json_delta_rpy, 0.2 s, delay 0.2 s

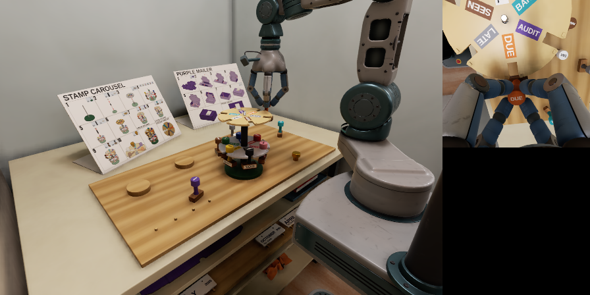R 472 -57 232, 0 0 -100, 65 -76 0, 20, tips 0 -19 157, 20 0 157, 0 20 157, -19 0 157. Base. Camera -85 543 452, 73 -53 -43, -60 -80 -2

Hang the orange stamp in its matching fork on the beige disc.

{"arm": {"position": {"x": -0.5, "y": 3.6, "z": 0.0}, "grip": 0.03}}
